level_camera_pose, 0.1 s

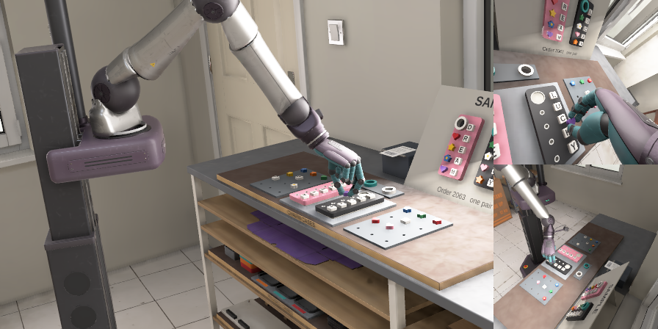R 188 555 1548, 0 100 0, 92 0 -38, 9, tips 15 35 124, 24 59 125, 6 59 125, -10 43 56, -22 42 51. Base. Camera 639, -3 29 96, 99 10 0
R547639637500600500592500462009t500500500i500500500m500500500r500500500l500500500 B500500500

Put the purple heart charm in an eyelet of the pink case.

R536639650500600500592500461000t501509497i499496499m500496498r500499500l501499501
